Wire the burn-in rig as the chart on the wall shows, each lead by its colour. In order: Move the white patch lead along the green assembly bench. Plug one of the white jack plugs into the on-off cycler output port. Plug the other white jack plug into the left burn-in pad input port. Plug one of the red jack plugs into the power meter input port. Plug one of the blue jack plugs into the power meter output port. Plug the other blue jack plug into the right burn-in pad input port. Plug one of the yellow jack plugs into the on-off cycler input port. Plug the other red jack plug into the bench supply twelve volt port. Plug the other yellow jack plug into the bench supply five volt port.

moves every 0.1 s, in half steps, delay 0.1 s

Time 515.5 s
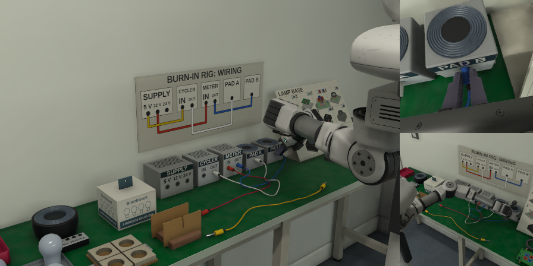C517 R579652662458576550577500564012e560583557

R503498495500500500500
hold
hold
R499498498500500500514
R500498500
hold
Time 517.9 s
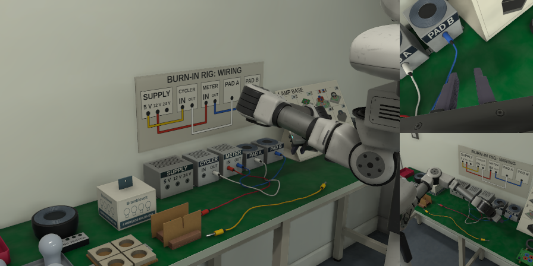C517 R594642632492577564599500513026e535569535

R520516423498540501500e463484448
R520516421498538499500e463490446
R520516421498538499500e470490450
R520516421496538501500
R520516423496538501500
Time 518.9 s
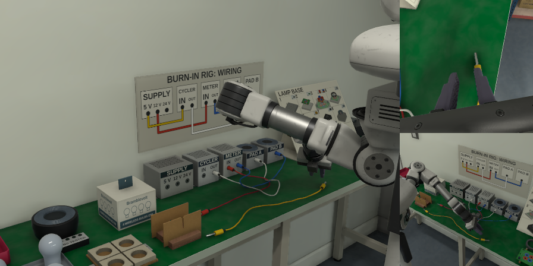C517 R603649596530578555588500452026e523562513

R505504475498512501500e489512485
R503502489e493508492
R503502495
hold
hold
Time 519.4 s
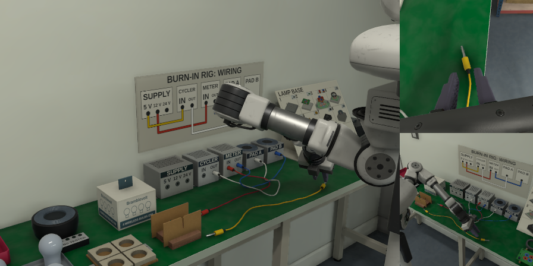C517 R604650591533579552584500446026e521563511

hold
R504508507500498500500
R508516514500494500500
R515528523500490500500
R516534526500490500500
R514534525500492500500
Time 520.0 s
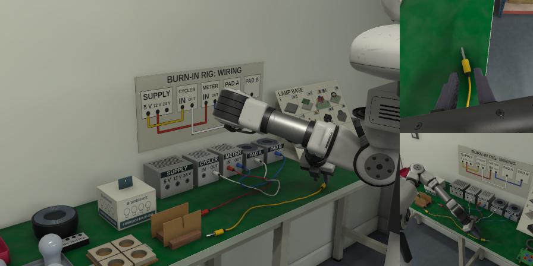C517 R606653594531579553586500449026e521569515

R510532518
R508526512e505528517
R505522509500498500500e501520510
R502512506e499510504
R501506502e501504504
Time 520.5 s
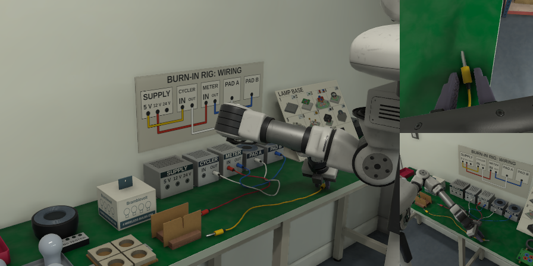C517 R609660598529579554588500452026e522579521

R500504500500500500500
hold
hold
R500502500500500500474
R501500502
hold
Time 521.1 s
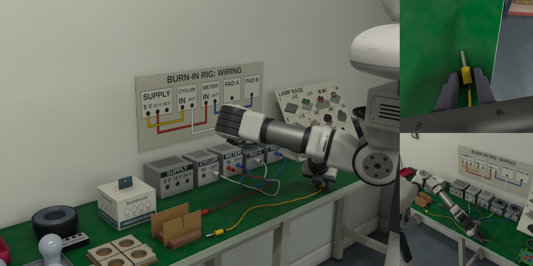C517 R609660598530579554588500452026e522578521

hold
hold
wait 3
R493490498500496500500
R485478498500492500500
R472464498500486500500
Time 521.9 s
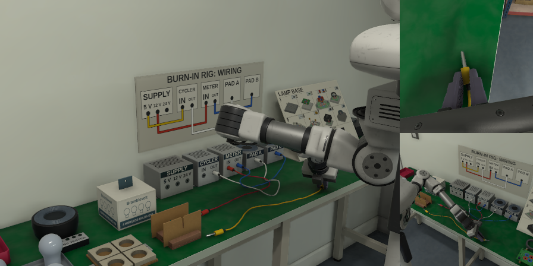C517 R608659598529579555589500454012e522577519

R462454499500480500500e491468471
R445448498500474500500e488460460
R429446494500470500500e484458446
R409454490500466500500e480464433
R398468487500464500500e480476429
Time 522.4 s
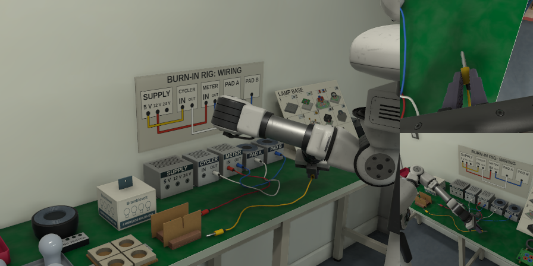C517 R595647597517579559596500473012e518569508

R387484486500464500500e479488425
R385496485500466500500e482494428
R382500484501466502500e485496429
R383502481501466502500e488498433
R383502481500466500500e491500436
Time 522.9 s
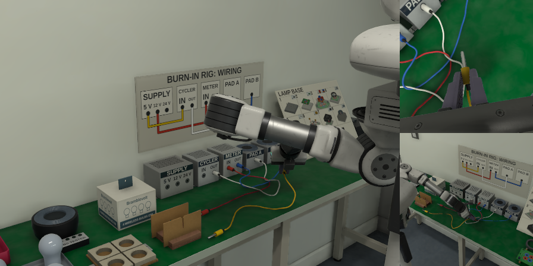C517 R569644594500579562600500500012e515567493

R382500482500466500500e495496443
R382502482500466500500e496498447
R383502481500466500500e499498454
R387506486500466500500
R393510491499464502500
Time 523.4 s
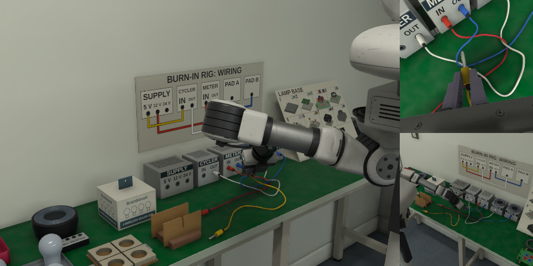C517 R540645589482579559596499529012e513566478

R406518499499464502500
R421524507500466500500
R441526514500472500500e496522522
R457524515500478500500
R471518513501484502500
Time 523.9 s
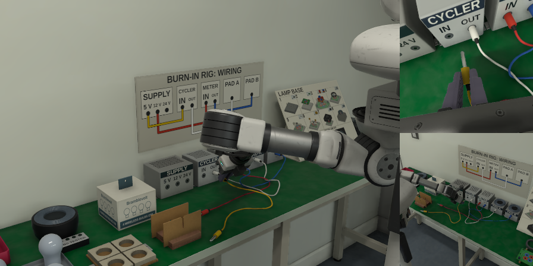C517 R517649589466579551583500556012e512571478

R480512510500488500500
hold
R498502501500498500500
hold
R500500500
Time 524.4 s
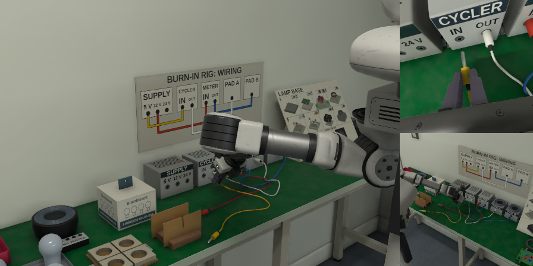C517 R513652591461579548578500563012e512574482

hold
R497500505
R493500512500498500500
R488500516
R486500517
R488500514
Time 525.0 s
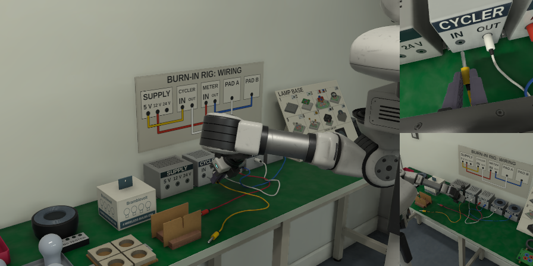C517 R511652593461579547577500564012e512575484

R490500514
R490500514
R490498514
R490498514
R488500516
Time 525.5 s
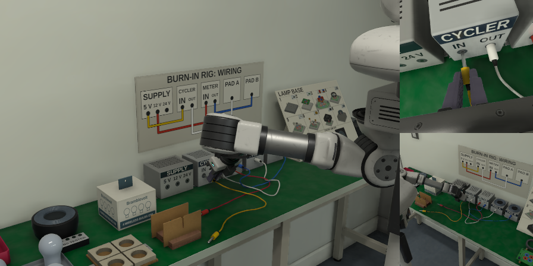C517 R509652596461579547577500564012e512575486

R487500519
R485500519502500501500e502496512
R480498523e502496512
R478498525503502503500e501506516
R477498528e500512515
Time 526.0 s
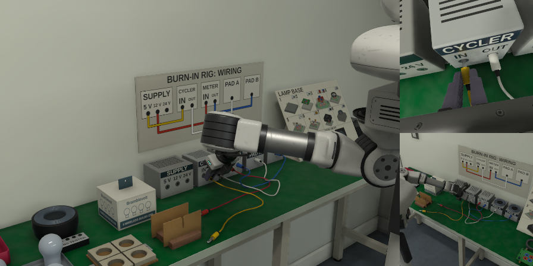C517 R506652599461579547577500564012e513575489

R473498533508500506500e501512516
R471500534
R474498531
R478498525
R480498525
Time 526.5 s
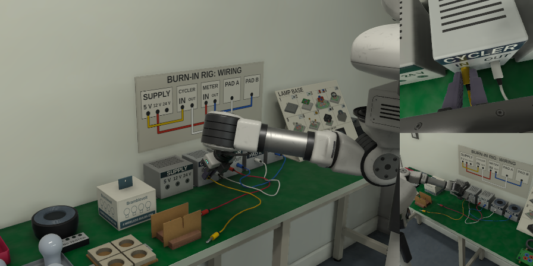C517 R504652602461579547577500564012e513576491

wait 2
R486498517506502505500
R492498509503502503500
R499500502
R503500497502500501500
hold
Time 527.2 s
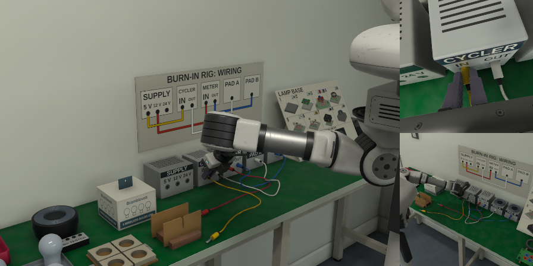C517 R504652602461579547577500564012e512576490

hold
R502500499500500500514
R500498500
hold
R500500500
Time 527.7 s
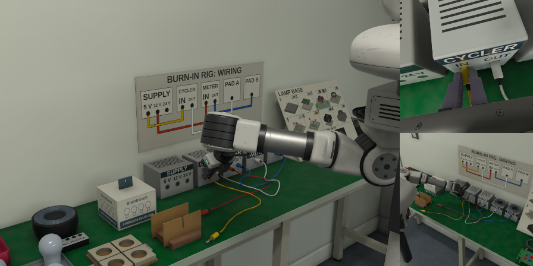C517 R504652602461579547577500564014e513576490

R500500500
hold
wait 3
R504492493500496500500
R510480484500492500500
R515470474500484500500
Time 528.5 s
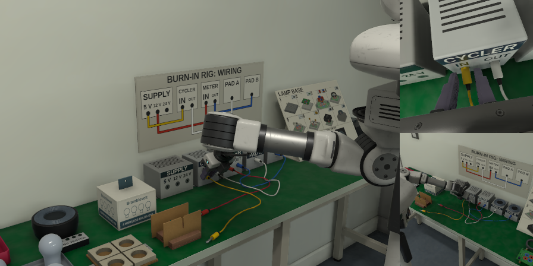C517 R505651601460579547576500565026e513575490

R518466469500480500500
R516468464500472500500
R513472459500466500500e504478499
R510478457500462500500e506478505
R508486458500460500500e505484509
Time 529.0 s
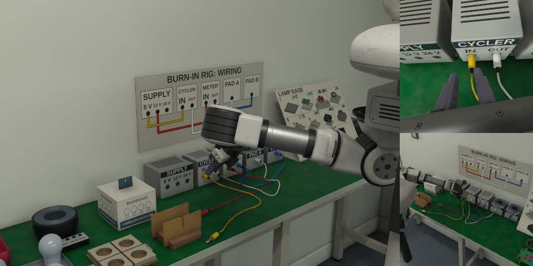C517 R509644593452579538562500578026e513570488

R506494458500460500500e503492511
R502496460500460500500
R500502460500460500500
R499504463500460500500
R497506463500460500500
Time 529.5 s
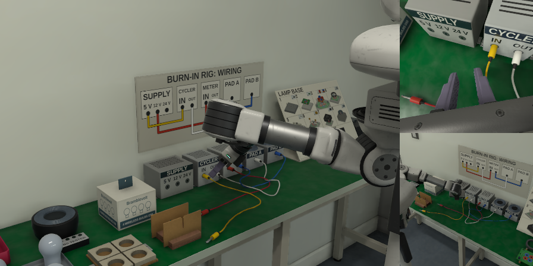C517 R510642583442579520532500595026e514568491

R497508463499458498500
R497510461500458500500
R497512463500460500500
R497512463498460501500
R499512463499460498500
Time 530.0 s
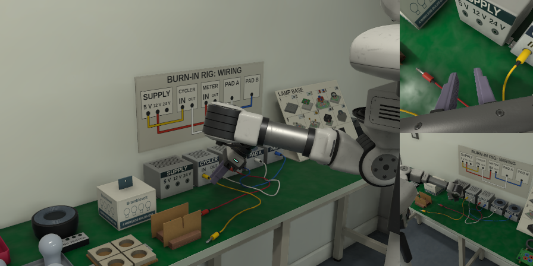C517 R509644572438579497494499600026e514572495

R499510463500460500500
R497510463500460500500e500508508
R500512465500460500500e507484515
R500512465500460500500e507482515
R500510466500460500500e503494510
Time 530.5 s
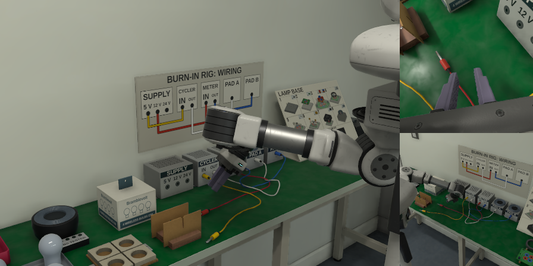C517 R509647563444579475460500591026e515571497

R501510468499464498500e502496508
R500510473500470500500e505486509
R500506479500476500500e506482506
R501504483500482500500e503494503
R501504489500486500500e500502500
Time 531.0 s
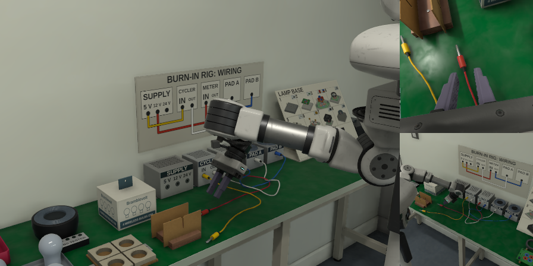C517 R509649557452579462438500578026e515569498

R500502494e498506499
hold
hold
hold
R494508495500498500500
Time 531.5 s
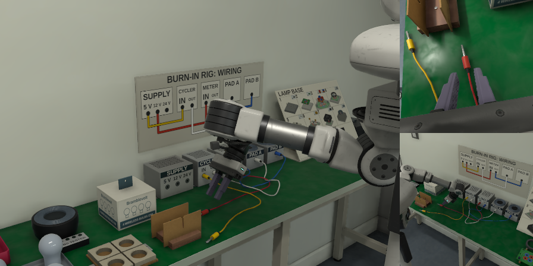C517 R509650555454579459433500574026e515570498

R488516489
R478526482499496498500
R474532477499494498500
R477536480
R483534484
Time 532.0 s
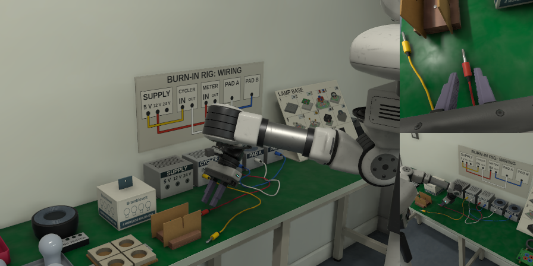C517 R505656551456579457430500572026e514573495

R489528491
R492522494
R497512497
hold
hold
R499502498500500500474
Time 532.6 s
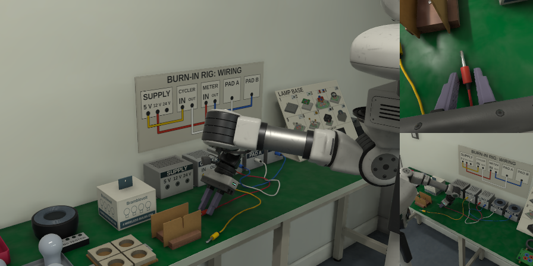C517 R503660549456579457430500572026e513576495

R499500498
hold
hold
hold
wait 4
R497494503500504500500
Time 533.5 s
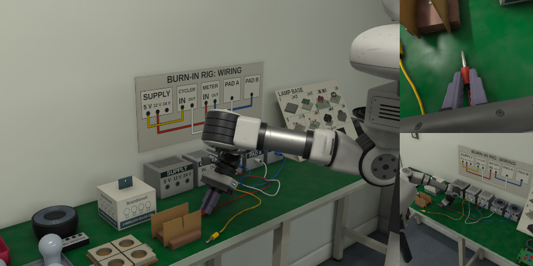C517 R503660549456579457430500572012e513575494

R495486506500508500500
R493476511500516500500
R491470513500522500500
R488468516500530500500
R487470519501534502500
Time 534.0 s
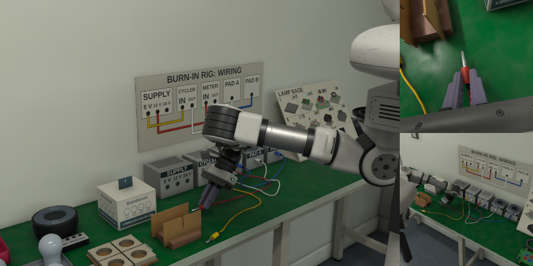C517 R501655551451579463440500580012e514572493

R487476521500538500500
R486480521500540500500
R486486521500542500500
R487490521500542500500
R487494521500542500500
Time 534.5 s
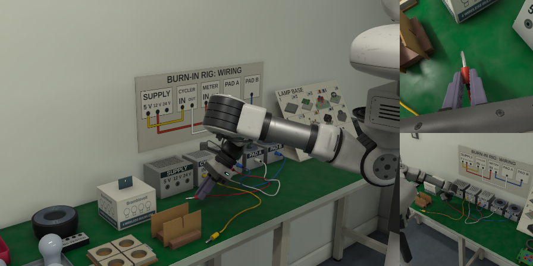C517 R498650557441579482470500595012e514565489

R487496521500540500500
R489498518500540500500
R489500520500542500500
R489500520500542500500
R491502519500542500500
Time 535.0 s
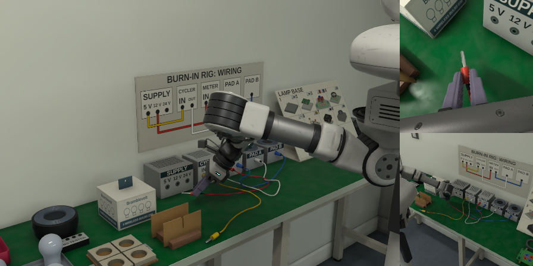C517 R495650562439579503506500600012e514562482

R491502519500540500500
R491504519500542500500
R491504519500542500500
R493504519502542499500e496524459
R493504519502540499500e495526457
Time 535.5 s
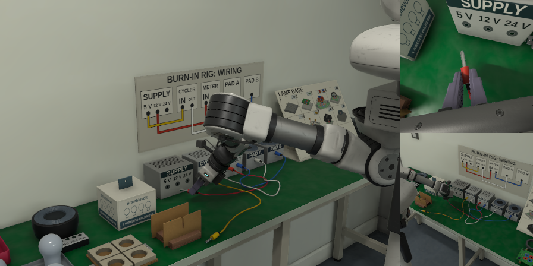C517 R492651567445579527544500590012e514563472

R493506519500540500500
R493504519501540502500
R495504516500538500500
R495504512500532500500
R497504511500526500500
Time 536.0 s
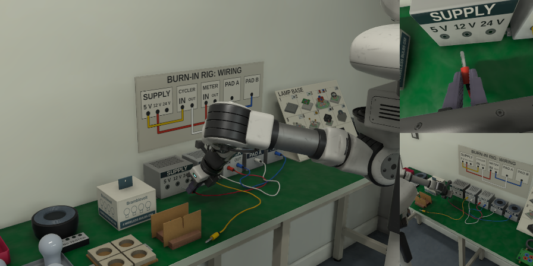C517 R491652571457579543571500571012e514564466

R498502509500518500500
R497500505500512500500
R499500502500506500500
hold
hold
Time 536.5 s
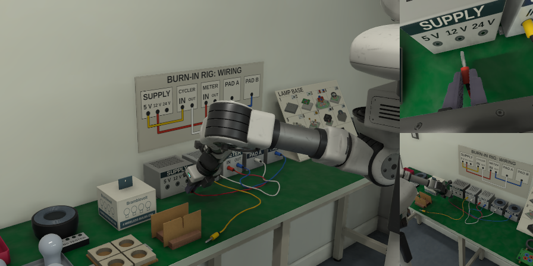C517 R491652573461579547577500563012e515564465

hold
R494500508500502500500
R490500516
R487500521
R489500518e499498517
R488500514e500496513
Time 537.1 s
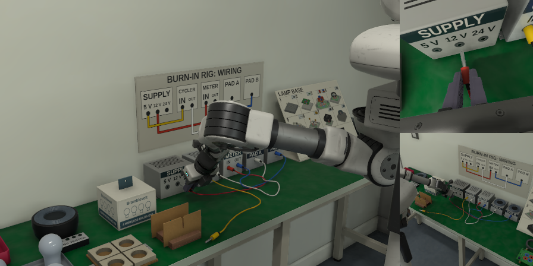C517 R489652576461579548578500563012e514564467

R489500512e500498513
R489500512
R490500514
R488498514
R488498516
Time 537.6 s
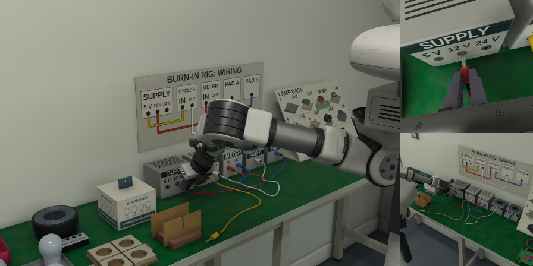C517 R486652579461579548578500563012e514564471

R487500519
R484500522502500501500
R482498524
R480498525503502503500
R477498528506502505500
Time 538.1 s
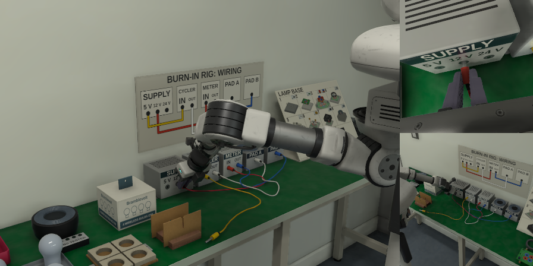C517 R483652582462580547578500563012e514565474

R477498528
R482498524
R480498525
hold
R480498525
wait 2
R486498517
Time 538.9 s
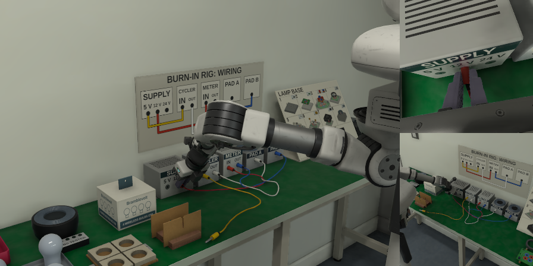C517 R482652584462579548578500563012e513566476

R493498511503500503500e501496504
R499498502502500501500
R504500499500500500500
R505500496
hold
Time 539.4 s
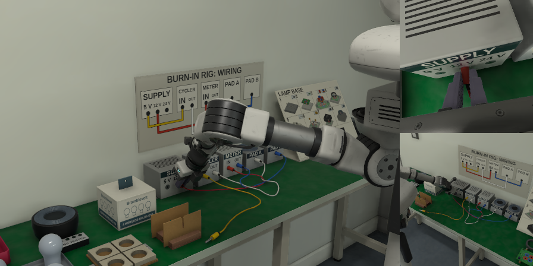C517 R482652584462579547578500563012e514565476

hold
R502498499500500500514
R501498502
hold
hold
hold
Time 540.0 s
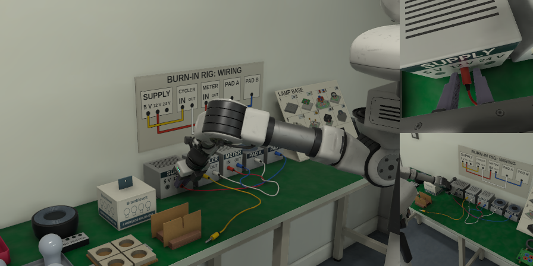C517 R482652584461579548578500563026e514565476

hold
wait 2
R504492493500496500500
R510482484500492500500
R517468474500486500500
R525462465500480500500e506484471
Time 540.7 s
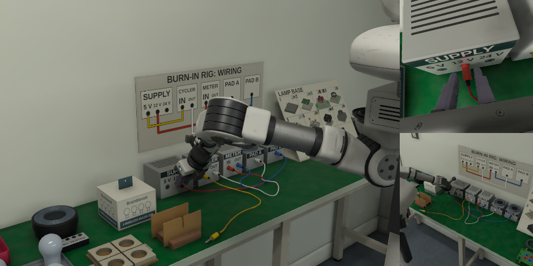C517 R484649581459579546574500567026e514563473

R531460457500472500500e504494463
R533464450500466500500e505492467
R536472445500462500500e505492474
R538480445500460500500e499510475
R538490445500460500500e497514482
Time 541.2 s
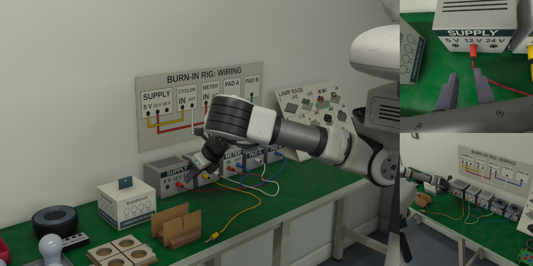C517 R493640568448579532552500585026e515562466

R536498445500460500500
R534502448500460500500
R532506448500460500500
R530508449500460500500
R529510450499458498503
